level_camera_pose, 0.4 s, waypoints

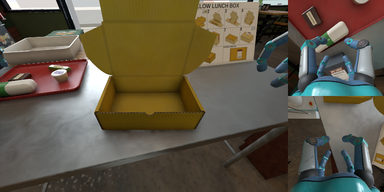R 272 115 192, -9 98 20, 70 -8 71, 46, tips 0 -30 123, 29 0 123, 0 29 123, -30 0 123. L -484 162 318, -4 99 13, 90 -2 44, 60, tips 0 36 123, 37 0 123, 0 -37 123, -37 0 123. Base. Head 0 42. Camera 290, 0 67 74, 100 0 0
R568529298491598520570492571046t500500500i500500500m500500500r500500500 L379540329496599513590498544060t500500500i500500500m500500500r500500500 B500500500 E500500

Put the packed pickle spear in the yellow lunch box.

L360546340493599511568497573064t500502500i502500500m500498500r498500500
